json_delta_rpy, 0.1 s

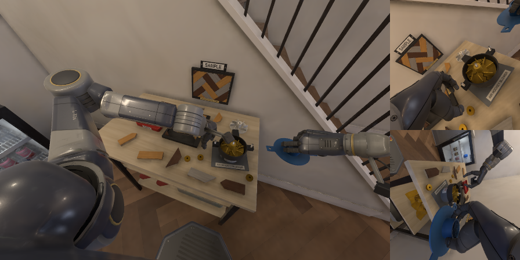R 496 -223 157, 56 13 -82, -22 98 0, 45, tips 15 15 124, 24 74 125, 6 75 125, -10 43 56, -22 42 51. L 435 93 129, 1 0 -100, -99 15 -1, 38, tips 15 -20 125, 24 -73 125, 6 -74 126, -10 -41 65, -21 -39 59. Base. Head 20 47. Camera 107 28 556, 64 23 -73, 34 -94 0

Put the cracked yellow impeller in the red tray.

{"right": {"position": {"x": 0.3, "y": 0.1, "z": -0.2}, "grip": 0.31}, "left": {"position": {"x": 9.8, "y": -20.8, "z": 4.1}, "rotation": {"roll": 0.0, "pitch": -0.1, "yaw": -2.6}, "grip": 0.33, "thumb": {"thumb_x": 0.0, "thumb_y": -4.0, "thumb_z": -1.0}, "index": {"index_x": -0.9, "index_y": 1.7, "index_z": 0.0}, "middle": {"middle_x": 0.0, "middle_y": 2.0, "middle_z": -1.0}}}
